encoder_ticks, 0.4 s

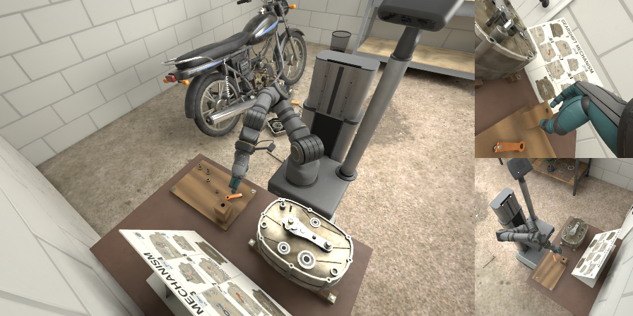R joints -58 -68 -49 131 -60 52 4, 390 -94 112, 29 -10 -95, 91 32 25, 17, tips 13 19 104, 13 60 106, 6 37 63. Torso joints 351. Base. Camera 700 189 695, -52 -44 -73, -60 79 -6
1385,1269,1491,3538,1362,2643,2096,17,13,19,104,13,60,106,6,37,63,351,0,0,2048

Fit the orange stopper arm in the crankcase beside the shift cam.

1341,1265,1333,3458,1486,2701,1577,17,13,19,104,13,60,105,6,37,63,350,0,0,2048
